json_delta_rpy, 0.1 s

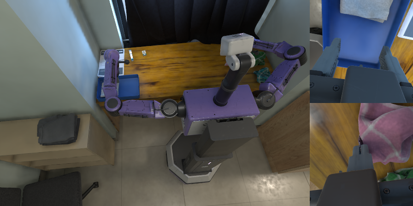R 541 -360 68, 0 -1 -100, 98 -20 0, 2. L 442 566 161, 0 6 -100, 100 0 0, 70. Base. Camera -342 318 1179, 47 0 -88, -8 -100 -4

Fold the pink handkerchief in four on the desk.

{"right": {"position": {"x": 0.1, "y": 2.7, "z": 11.8}, "grip": 0.00}}
